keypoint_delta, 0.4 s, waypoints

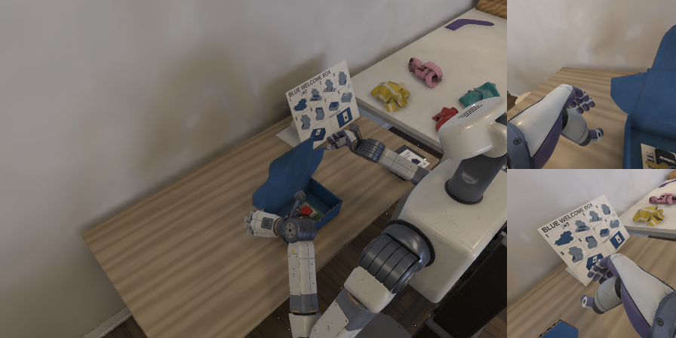R 313 998 1114, -75 60 28, 36 1 93, 38, tips 15 20 124, 21 73 126, 4 73 126, -13 74 122, -27 76 109. L 40 1007 733, 1 85 53, 97 12 -21, 46, tips 15 -16 124, 21 -77 126, 4 -77 125, -12 -77 122, -27 -79 109. Base. Camera 1169, 0 72 70, 100 -1 0

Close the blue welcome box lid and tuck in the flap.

R500500500498501496501500504t500499500i500500500m500500500r500500500l500501500 L434515515458452568485465528t501491499i500506499m500504499r500502499l500503500 B500500500
